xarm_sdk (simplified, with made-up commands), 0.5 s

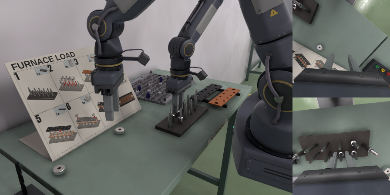R 391 -1 51, 0 0 -100, 9 100 0, 25. L 460 292 146, 0 0 -100, -40 92 0, 44. Base. Camera 100 716 418, 47 -79 -39, -86 -51 -1
right.set_servo_cartesian([391.1, -0.9, 51.3, 179.7, 0.1, 175.0])
right.set_gripper_position(193)
left.set_servo_cartesian([459.6, 291.8, 145.8, -179.8, -0.1, -156.6])
left.set_gripper_position(341)
base.move(0.0, 0.0, 0.0)

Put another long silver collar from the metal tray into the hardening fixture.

right.set_servo_cartesian([415.5, -45.2, 125.2, 179.7, 0.0, 175.1])
left.set_servo_cartesian([459.0, 291.9, 146.1, -179.8, -0.1, -156.6])
base.move(0.0, -0.1, 0.0)
